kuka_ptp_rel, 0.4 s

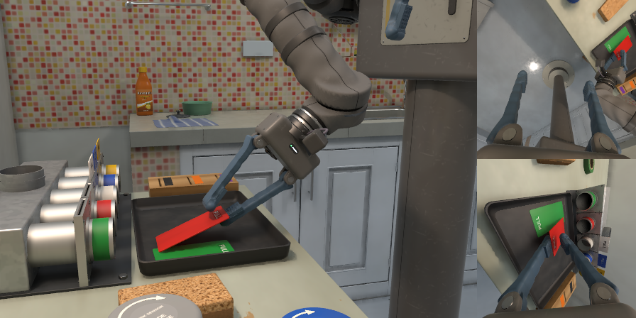R joints 101 -6 -137 104 -156 95 29, 552 -31 852, 71 -28 -64, 60 -23 77, 16. L joints 106 55 -85 122 -116 124 -138, 408 230 1101, 0 0 -100, 27 -96 0, 124. Camera 897 481 1063, -58 -78 -22, -80 60 0

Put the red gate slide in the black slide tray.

R: GRIP(30.0)
